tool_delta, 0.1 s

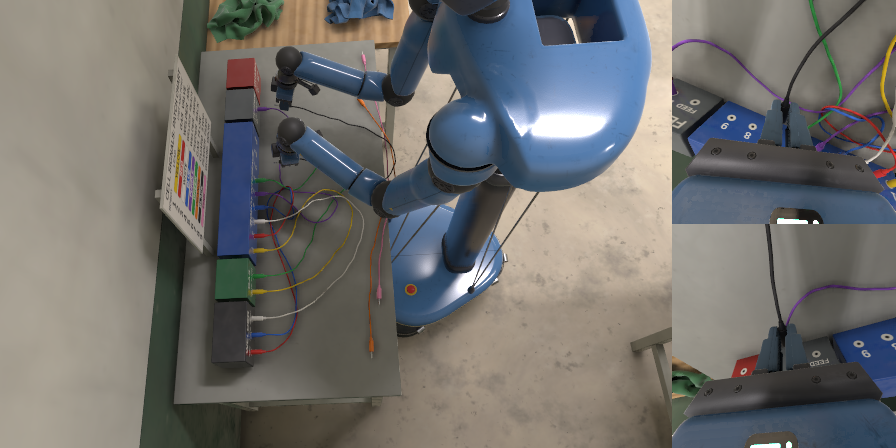R -251 1416 1002, -20 98 3, -14 1 -99, 11. L -243 1418 800, -23 96 16, 19 20 -96, 12. Base. Camera 2343, -6 92 38, 100 6 0

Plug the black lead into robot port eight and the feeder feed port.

R483524515497500488489 L484474519504502510488 B500500500
